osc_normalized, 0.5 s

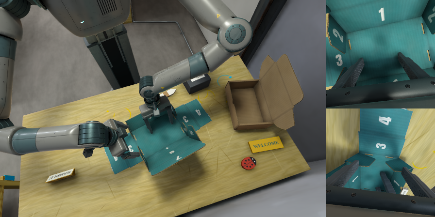R 523 -103 92, -4 30 -95, -100 -4 3, 127. L 499 47 18, 32 -1 -95, -4 -100 0, 100. Base. Camera 769 -34 836, -39 15 -91, 45 89 -5

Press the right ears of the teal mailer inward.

[0.002, -0.003, -0.028, 0.003, -0.012, -0.004, -1.00, 0.001, 0.003, 0.072, -0.022, 0.012, 0.002, -0.57, 0.000, 0.000, 0.000]
